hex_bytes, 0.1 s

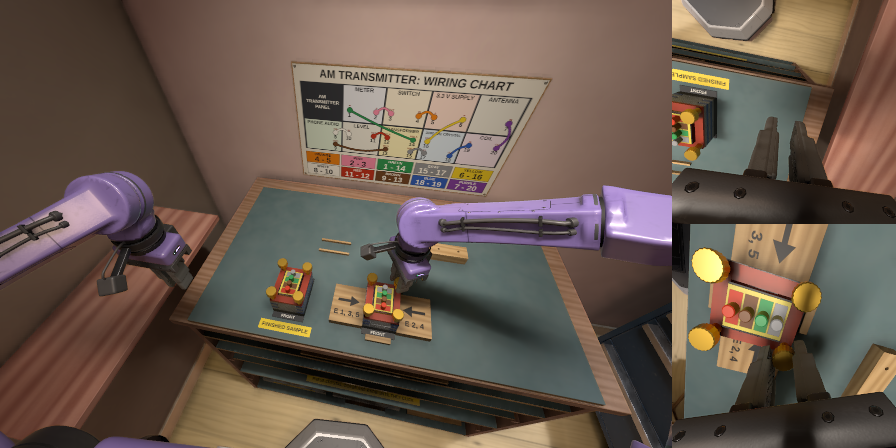R 150 556 318, 0 100 0, -28 0 96, 23. L -310 461 270, 0 100 0, -98 0 19, 17. Base. Head 5 48. Camera 662, 0 74 67, 100 0 0

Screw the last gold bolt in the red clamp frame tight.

8008008007FD800808A5A800800800800800800D24800800800800800
